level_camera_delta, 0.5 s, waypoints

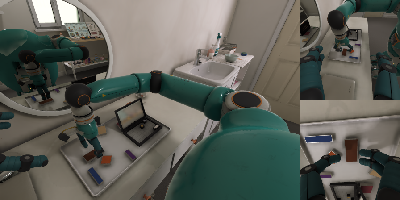R -197 445 352, 0 100 -1, -73 1 68, 40, tips 0 -29 130, 12 28 131, -12 28 131. L -240 211 187, 44 54 72, 82 8 -57, 126, tips 0 75 145, 12 -74 147, -12 -74 147. Base. Camera 1266, 2 52 85, 100 -4 0

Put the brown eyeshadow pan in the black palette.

R497531503500501500501t500500500i500500500m500500500 L500500500
